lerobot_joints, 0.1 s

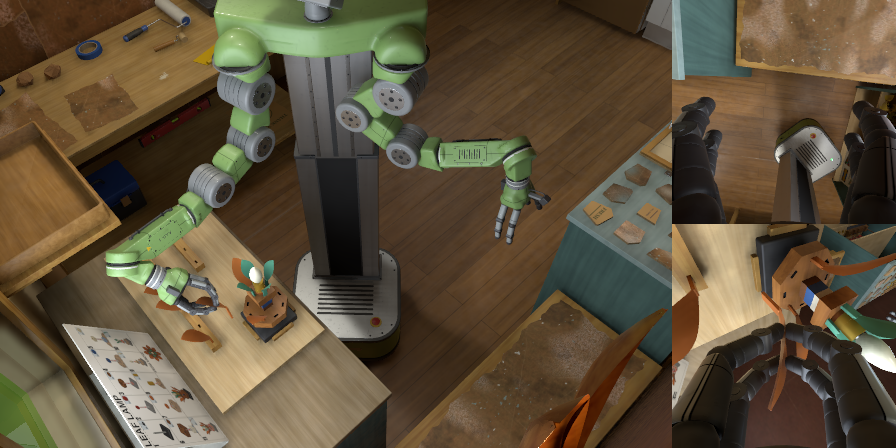R joints 34 9 57 32 118 -161 -77, 510 -293 198, 6 74 -67, -65 54 54, 0, tips 19 -5 145, 18 7 146, -18 7 146, -18 -5 146. L joints 65 -46 93 68 133 130 -152, 236 534 210, 8 19 -98, 77 -64 -6, 126, tips 18 74 147, 18 -74 147, -18 -74 147, -18 74 147. Torso joints 827. Base. Camera 1251 163 1540, -60 -8 -80, -6 100 -6
{"right_j1.pos": 34.4, "right_j2.pos": 8.7, "right_j3.pos": 57.1, "right_j4.pos": 32.0, "right_j5.pos": 117.9, "right_j6.pos": -160.6, "right_j7.pos": -77.2, "right_grip.pos": 0, "right_thumb_x.pos": 18.8, "right_thumb_y.pos": -5.4, "right_thumb_z.pos": 145.4, "right_index_x.pos": 18.4, "right_index_y.pos": 7.1, "right_index_z.pos": 145.6, "right_middle_x.pos": -18.4, "right_middle_y.pos": 7.3, "right_middle_z.pos": 145.7, "right_ring_x.pos": -18.4, "right_ring_y.pos": -5.1, "right_ring_z.pos": 146.3, "left_j1.pos": 65.4, "left_j2.pos": -46.0, "left_j3.pos": 93.4, "left_j4.pos": 67.9, "left_j5.pos": 133.1, "left_j6.pos": 129.9, "left_j7.pos": -152.4, "left_grip.pos": 100, "left_thumb_x.pos": 18.4, "left_thumb_y.pos": 74.0, "left_thumb_z.pos": 146.6, "left_index_x.pos": 18.4, "left_index_y.pos": -74.1, "left_index_z.pos": 146.5, "left_middle_x.pos": -18.4, "left_middle_y.pos": -74.1, "left_middle_z.pos": 146.5, "left_ring_x.pos": -18.4, "left_ring_y.pos": 74.1, "left_ring_z.pos": 146.5, "t1.pos": 826.8, "forward.pos": 0.0, "left.pos": 0.0, "turn_left.pos": 0.0}

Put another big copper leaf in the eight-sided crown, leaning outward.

{"right_j1.pos": 32.8, "right_j2.pos": -0.4, "right_j3.pos": 60.6, "right_j4.pos": 38.8, "right_j5.pos": 119.4, "right_j6.pos": -156.1, "right_j7.pos": -79.2, "right_grip.pos": 0, "right_thumb_x.pos": 18.5, "right_thumb_y.pos": 13.4, "right_thumb_z.pos": 134.3, "right_index_x.pos": 18.4, "right_index_y.pos": -22.2, "right_index_z.pos": 127.4, "right_middle_x.pos": -18.4, "right_middle_y.pos": -22.7, "right_middle_z.pos": 127.3, "right_ring_x.pos": -18.4, "right_ring_y.pos": 25.9, "right_ring_z.pos": 125.7, "left_j1.pos": 65.2, "left_j2.pos": -45.9, "left_j3.pos": 93.3, "left_j4.pos": 67.8, "left_j5.pos": 133.1, "left_j6.pos": 129.9, "left_j7.pos": -152.3, "left_grip.pos": 100, "left_thumb_x.pos": 18.4, "left_thumb_y.pos": 74.0, "left_thumb_z.pos": 146.6, "left_index_x.pos": 18.4, "left_index_y.pos": -74.1, "left_index_z.pos": 146.5, "left_middle_x.pos": -18.4, "left_middle_y.pos": -74.1, "left_middle_z.pos": 146.5, "left_ring_x.pos": -18.4, "left_ring_y.pos": 74.1, "left_ring_z.pos": 146.5, "t1.pos": 826.9, "forward.pos": 0.0, "left.pos": 0.1, "turn_left.pos": 0.0}
